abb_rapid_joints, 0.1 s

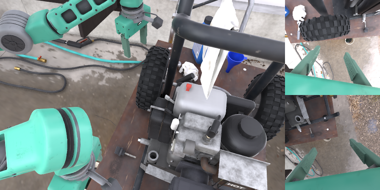R joints -23 1 92 24 110 159 133, 475 -35 921, 0 0 -100, 0 -100 0, 104. L joints 22 -14 96 40 110 159 65, 451 416 924, 8 3 -100, -40 -92 -6, 74. Torso joints 161. Base. Camera 606 -123 1447, -12 56 -82, 96 28 5
T_ROB_R: MoveAbsJ [-22.9,1.2,91.9,23.6,110.3,159.1,133.2], vmax, fine, tool0;
T_ROB_R: g_MoveTo 104.0;
T_ROB_L: MoveAbsJ [21.7,-14.4,96.1,39.8,110.0,159.2,64.8], vmax, fine, tool0;
T_ROB_L: g_MoveTo 73.6;
Set_torso [161.0];
Set_base [0.0,0.0,0.0];

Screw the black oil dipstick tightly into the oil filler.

T_ROB_R: MoveAbsJ [-22.9,1.1,91.9,23.8,110.3,159.0,133.3], vmax, fine, tool0;
T_ROB_L: MoveAbsJ [20.9,-32.0,95.9,59.0,113.8,154.7,49.9], vmax, fine, tool0;
T_ROB_L: g_MoveTo 49.6;
